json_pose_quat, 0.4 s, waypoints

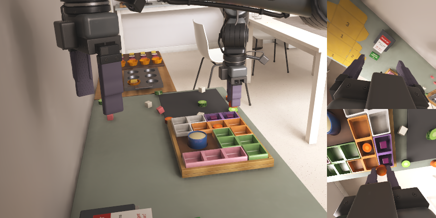R -83 -163 97, 0 0 -100, -26 -96 0, 29. L 394 187 337, 5 4 -100, 22 -98 -3, 94. Base. Camera 462 658 517, -32 -86 -41, -93 37 -7
{"right": {"position": [-0.083, -0.163, 0.097], "rotation": [0.001, 0.991, -0.133, -0.001], "gripper": 0.029}, "left": {"position": [0.394, 0.187, 0.337], "rotation": [0.019, -0.994, -0.108, -0.026], "gripper": 0.094}, "base": [0.000, 0.000, 0.000]}

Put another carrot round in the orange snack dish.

{"right": {"position": [-0.068, -0.129, 0.071], "rotation": [0.001, 0.991, -0.133, 0.000], "gripper": 0.028}}
